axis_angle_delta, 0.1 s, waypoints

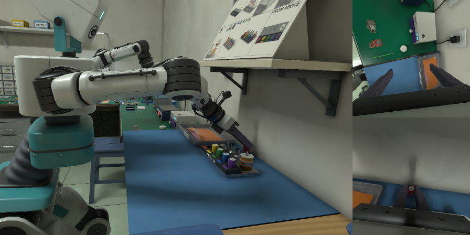R 690 -192 46, 76 -11 -64, -14 -99 0, 24. L 465 222 169, 37 -5 -93, 92 -13 37, 128. Base. Camera 111 -880 326, 37 91 -21, 93 -37 4

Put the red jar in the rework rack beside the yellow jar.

right position: -0.7 0.4 1.6; rotation: 0.07 0.85 0.53 0.3; gripper: 1.8
left position: 0.1 0.0 0.0; rotation: 0.15 -0.99 -0.01 0.3
base: 0.0 0.0 0.0
